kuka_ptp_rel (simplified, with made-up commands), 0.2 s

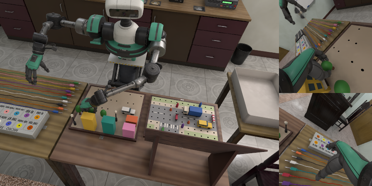R joints 85 97 -65 119 77 -68 35, 460 -422 1024, 1 0 -100, 98 -17 1, 96, tips 15 -12 123, 21 106 124, 4 106 125, -13 107 122, -28 104 102. L joints 85 5 -79 54 106 -71 -62, 536 -108 880, 0 0 -100, 26 97 0, 33, tips 15 -22 125, 24 -69 125, 7 -70 125, -10 -40 66, -21 -39 59. Torso joints 226. Base. Camera 1167 257 1790, -68 -8 -73, -18 98 5

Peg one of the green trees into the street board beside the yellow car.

L: GRIP(16.5)
L: SET_thumb({thumb_x 1.1, thumb_y -8.3, thumb_z -2.0})
L: SET_index({index_x -0.1, index_y 4.0, index_z -1.0})
L: SET_middle({middle_x -1.0, middle_y 3.9, middle_z -1.9})
L: SET_ring({ring_x 0.0, ring_y 0.0, ring_z -2.0})
L: SET_little({little_x 1.0, little_y 0.0, little_z -2.0})
